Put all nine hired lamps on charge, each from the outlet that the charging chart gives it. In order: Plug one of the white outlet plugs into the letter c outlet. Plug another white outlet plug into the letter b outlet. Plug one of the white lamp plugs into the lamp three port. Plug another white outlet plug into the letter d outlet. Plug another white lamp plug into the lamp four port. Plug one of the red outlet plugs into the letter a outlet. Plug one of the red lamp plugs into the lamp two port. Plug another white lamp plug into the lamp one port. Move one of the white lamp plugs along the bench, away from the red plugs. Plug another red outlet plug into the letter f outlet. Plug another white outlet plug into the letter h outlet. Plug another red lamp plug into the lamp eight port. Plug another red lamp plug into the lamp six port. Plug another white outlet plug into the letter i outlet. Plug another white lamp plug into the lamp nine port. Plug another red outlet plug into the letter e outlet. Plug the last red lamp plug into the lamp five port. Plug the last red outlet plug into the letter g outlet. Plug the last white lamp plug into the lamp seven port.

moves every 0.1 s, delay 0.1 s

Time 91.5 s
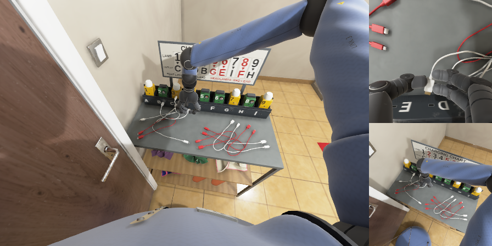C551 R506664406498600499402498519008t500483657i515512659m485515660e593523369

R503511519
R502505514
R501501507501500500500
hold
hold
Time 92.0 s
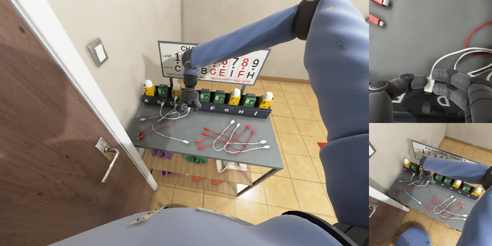C551 R507667413498600499401498513008t500483657i515512659m485515660e591526370

hold
R499498500
R499498500500498499500
R499497500500496498500
R499497500500495498500
R500497501500496498500
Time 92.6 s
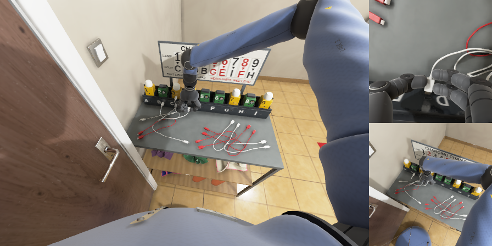C551 R507667413500600499400500510008t500483657i515512659m485515660e590525370

R500497501500496498500
R499497501500496498500
R499498502
R500499503
R501499504
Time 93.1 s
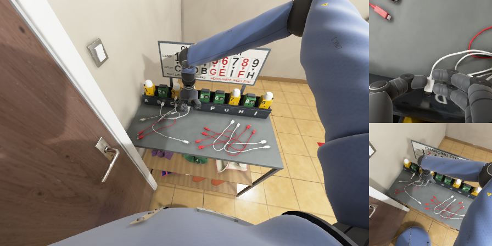C551 R507666414502600499400503503008t500483657i515512659m485515660e587524371

R500499504
R500498505t500513493i500491495m500487494
R500498506
R500498507
R500499508501500500500
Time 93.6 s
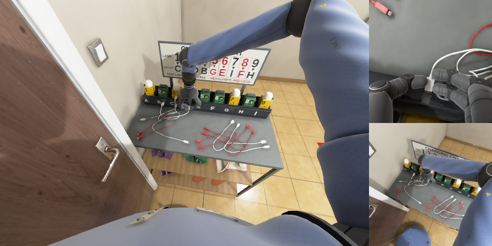C551 R508666417503600499400503503008t500483658i515512659m485515660e586524371

R501499509
R500499509e495500501
R501498509
R501498510
R499499499
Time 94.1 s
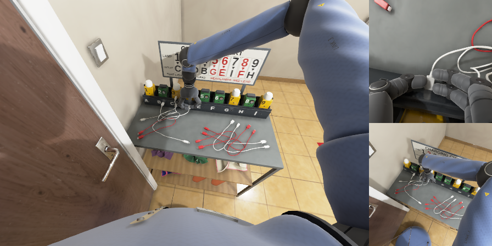C551 R508666419503600499400503503008t500483658i515512660m485515661e585524372

hold
R499499499
hold
hold
hold
Rt500509496i500493497m500491496
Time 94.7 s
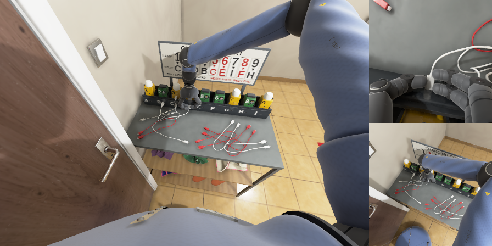C551 R508666418503600500400503503008t500483658i515512660m485515661e586523371

R499498500t500502499i500498499m500498499
Rt500499500i500501500m500501500
Rt500497500i500503500m500503500
Rt500496500i500504500m500504500
Rt500494500i500508500m500506500
Rt500494500i500510500m500510499
Rm500510499
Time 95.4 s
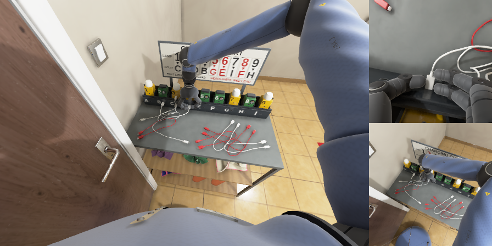C551 R508666418502600500400502503017t500478658i515516660m485518661e586523371

Rm500508499
hold
hold
Rm500500501
R499496496
R497490488t500500501m500498501
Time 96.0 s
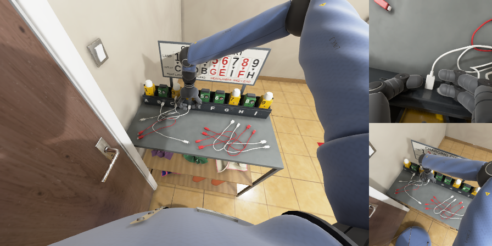C551 R508666418502600500400502503030t500474658i515524660m485528660e586523371

R496480479500497500500m500497500
R494468471500489500500m500497500
R491460467500482500500e503466491
R483460463499476500500
R474466461499472500500m500499500
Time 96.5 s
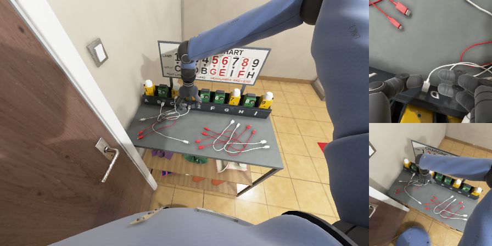C551 R506654407502600501401502489029t500474659i515524660m485525660e589513367

R464480462499468500500
R456491466499466500500e464485502
R451497474499465500500t500500499
R448498483499464500500
R447499492499464500500e449496503
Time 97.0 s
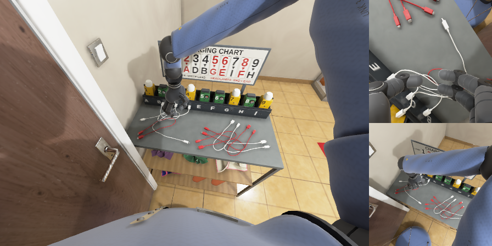C551 R486644389501600502424502435028t500474659i515524660m485525660e575501367

R447499500499464500500e447495501
R446499505499464501500e447497499
R446499507499464501500e447499497
R444499509500465501500e444499494
R444500511500467501500
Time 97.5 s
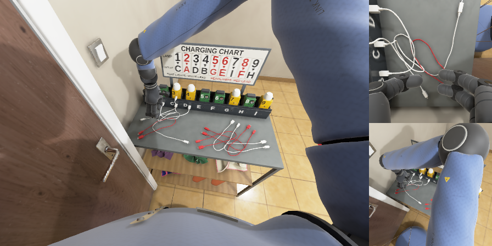C551 R455644390501600500489500401028t500474658i515524660m485525660e539497365

R446506515500469501500e451519498
R454516518500474501500e465541507
R472534516501482501500e480556513
R489546512501489501500e492559514
R498545508501495501500e498550511
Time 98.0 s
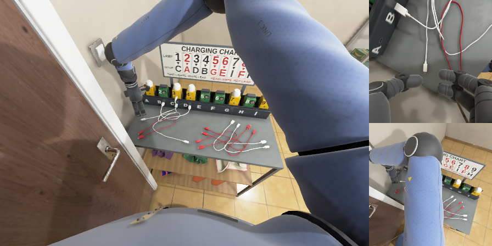C551 R433655399501600499535499407028t500474658i515524660m485525660e523518368

R501537504e503543509
R501527501e504536507
R502518500501500500500e502525504
R501508501
R500502499
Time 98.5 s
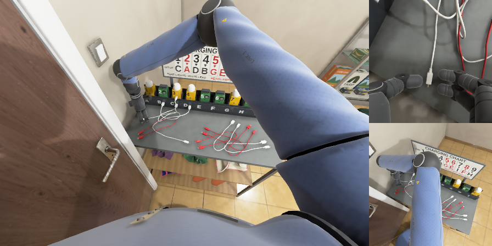C551 R433671401500600499538499408028t500474658i515524660m485525660e523531371

hold
hold
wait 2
R501499500
hold
R501499499
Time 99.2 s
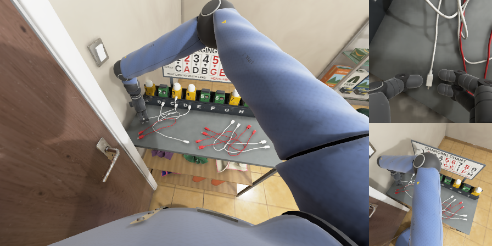C551 R433671401500600499538499408028t500474658i515524660m485525660e524532371

hold
hold
R499506499501500500500t500502500i500499500m500498500
R499511499t500505500i500495500m500495500
R499511499
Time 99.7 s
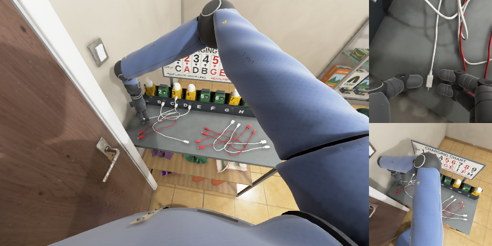C551 R433673401500600500538500408026t500475658i515524660m485524660e523534371

R500507500t500501500i500499500m500499500
Rt500504498i500497498m500496498
Rt500499500i500499500m500499500
Rt500503499i500496499m500496499
Rt500506497i500493498m500494498
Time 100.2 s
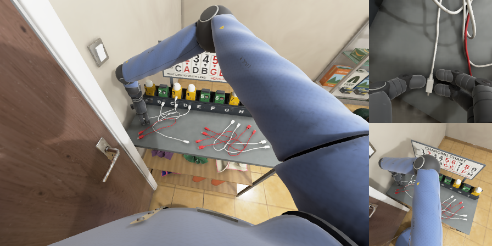C551 R433676401500600500538500408017t500479657i515519659m485519659e523535371

Rt500508496i500493497m500493497
Rt500510495i500491496m500491496
Rt500509497i500492497m500491497
hold
R500497498t500509496i500492498m500490497
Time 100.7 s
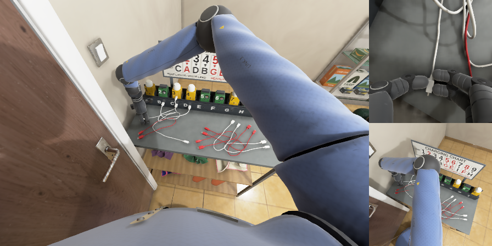C551 R433676401500600500538500408006t500485656i515512658m485514659e523535371

R499489495t500510495i500491497m500489496
R499478490500503500500m500489495
R505466484500510500500t500512494i500491496m500488495
R513461481500519500500
R528466483500527500500e537485505
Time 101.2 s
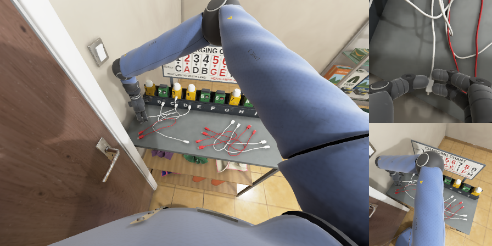C551 R435665396500600501528501404005t500485657i515511659m485513660e527530371

R542475486499533499500t500512493i500490495m500487494
R548483489499536499500
R548489491499538500500
R547492493499540500500
R547493495499540499500e548508501
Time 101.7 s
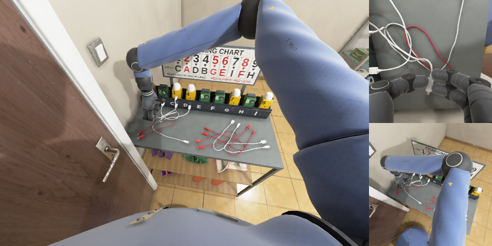C551 R459655390499600501458500409005t500485658i515511660m485513661e558528375

R546494499499540499500e540492497
R546495503499539499500e539488495
R547494506499538499500e542498495
R548495509499538500500e547506494
R549496516499536500500e547506492
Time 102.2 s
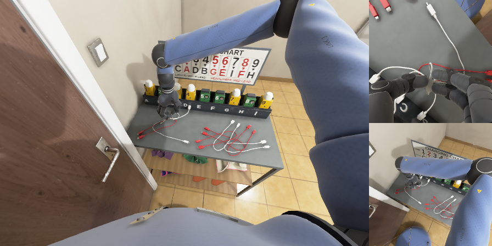C551 R485652392500600500408500461005t500485658i515511660m485513661e583526372

R548496521499532500500e542504491
R544496527499529499500e530491491
R537497530500525499500e519490493
R524499532500516499500e509498497
R512501533500509500500e499505501
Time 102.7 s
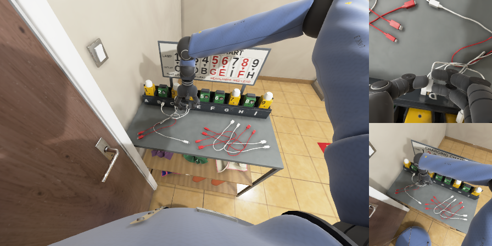C551 R506651407499600499400500509005t500485658i515511660m485513661e597523368

R504502528
R502501519
R500499509
hold
hold
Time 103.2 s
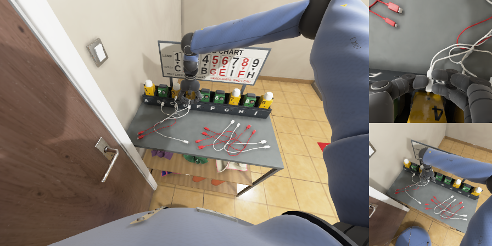C551 R508652416499600498401500512005t500485658i515511660m485513661e596524368

hold
hold
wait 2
R498499499
hold
hold
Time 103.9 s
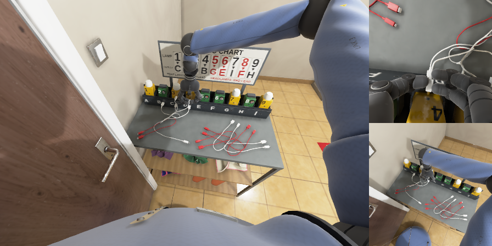C551 R507652416499600499401500512005t500485658i515511660m485513661e595524369

hold
R499498499
R500497500
R500497501500499499500
R500497501
R499497502501499500500
R500498504501499500500
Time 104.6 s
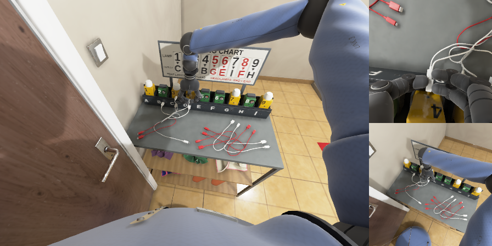C551 R508652417500600499401500511005t500485658i515511660m485513661e595524369

R500498504
R500499504
R500499504
R500498505
R500498506
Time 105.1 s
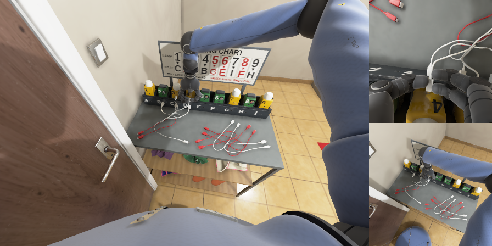C551 R508651419500600499401500510005t500485658i515511660m485513661e594524369

R501499506
R501499507t500514492i500489494m500487493
R501498507
R501498508
R499499499
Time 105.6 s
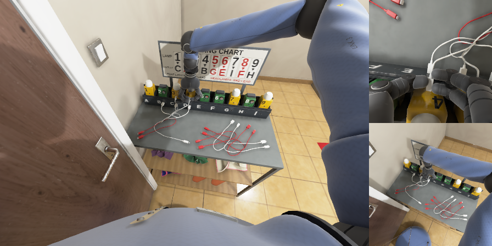C551 R509651422500600499401500510005t500485658i515511660m485513661e594524370

hold
hold
hold
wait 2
R499499497
R499499496
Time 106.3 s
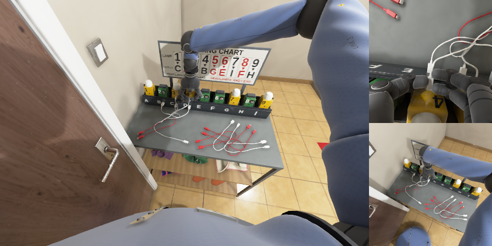C551 R508651421500600500401500510005t500485658i515511660m485513661e594524369

hold
hold
hold
Rt500507495i500495495m500493495
Rt500495500i500507498m500504498
Rt500488501i500514499m500512499
